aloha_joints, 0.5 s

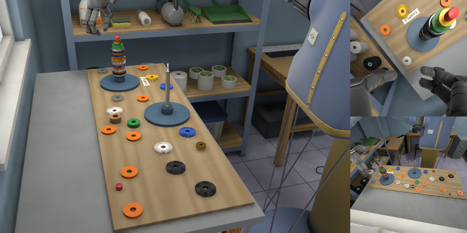R joints 125 43 -138 76 -74 30 56, 867 -541 204, 0 1 -100, 49 87 1, 50, tips 0 -37 161, 15 35 162, -15 36 162. Torso joints 625. Base. Camera 732 974 668, -11 -85 -51, -99 12 2
[2.190, 0.750, -2.411, 1.327, -1.297, 0.522, 0.979, 0.33, 0.000, -0.037, 0.161, 0.015, 0.035, 0.162, -0.015, 0.036, 0.162, 0.625, 0.000, 0.000, 0.000]

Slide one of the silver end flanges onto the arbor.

[1.991, 0.801, -2.310, 1.306, -1.219, 0.386, 1.161, 0.33, 0.000, -0.037, 0.161, 0.015, 0.036, 0.162, -0.015, 0.036, 0.162, 0.626, 0.000, 0.000, 0.000]
